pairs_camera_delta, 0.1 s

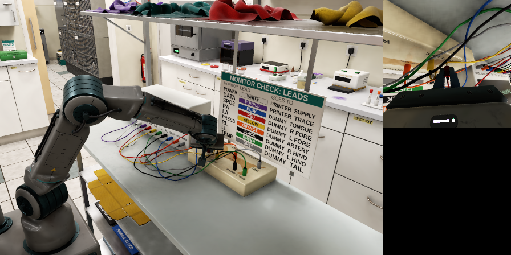R 65 80 1064, 10 35 93, -99 -7 14, 12. Base. Camera 1437, 1 -92 -40

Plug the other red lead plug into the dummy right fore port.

position x=+1 y=+7 z=+4 rotation rx=-0.1 ry=+0.0 rz=+0.1 grip=-12 | base forward=+0 left=+0 turn_left=+0.0
